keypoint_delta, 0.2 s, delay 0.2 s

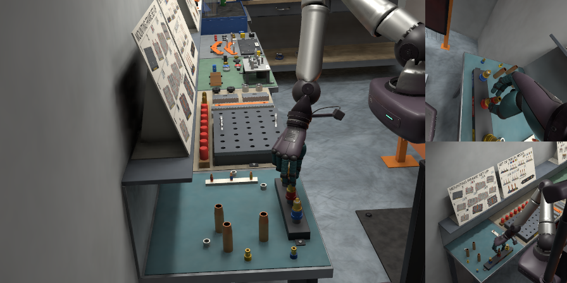R 184 644 1048, 0 100 0, -53 0 -85, 22, tips 15 28 124, 24 66 126, 6 65 126, -10 40 66, -22 39 60. Base. Camera 753, -3 45 89, 100 6 0

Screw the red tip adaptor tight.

R496500504481499504519499500t500500500i500500500m500500500r500500500l500500500 B500500500
